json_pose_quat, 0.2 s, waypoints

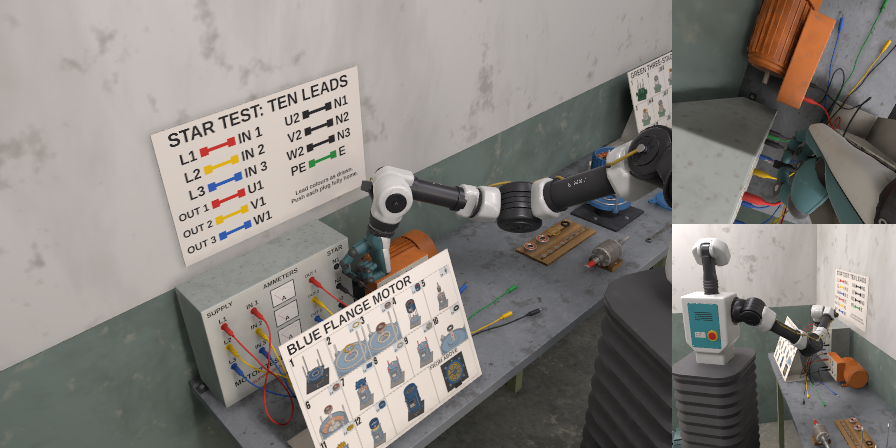R 558 -428 205, 85 6 -53, -52 -13 -85, 0, tips 18 36 106, 20 56 107, 7 45 63, -10 43 55, -22 42 50. Base. Camera 763 639 1004, -15 -84 -52, -97 24 -9
{"arm": {"position": [0.558, -0.428, 0.205], "rotation": [0.340, -0.668, 0.564, -0.346], "gripper": 0.000, "thumb": [0.018, 0.036, 0.106], "index": [0.020, 0.056, 0.107], "middle": [0.007, 0.045, 0.063], "ring": [-0.010, 0.043, 0.055], "little": [-0.022, 0.042, 0.050]}, "base": [0.000, 0.000, 0.000]}

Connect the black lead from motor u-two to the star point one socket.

{"arm": {"position": [0.560, -0.430, 0.205], "rotation": [0.342, -0.667, 0.564, -0.346], "thumb": [0.019, 0.044, 0.101], "index": [0.021, 0.048, 0.102], "middle": [0.007, 0.046, 0.062], "ring": [-0.010, 0.043, 0.056], "little": [-0.021, 0.041, 0.051]}}
